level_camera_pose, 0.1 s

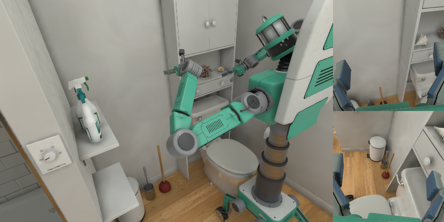R 392 457 1301, -89 42 -16, -18 0 98, 116. L 23 264 1011, -30 16 94, 93 -18 32, 116. Base. Camera 1602, -5 46 88, 99 11 0
R598614575411542484482500598116 L506566503470516594593482532116 B500500500

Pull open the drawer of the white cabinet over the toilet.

R592625582418557495495503600116
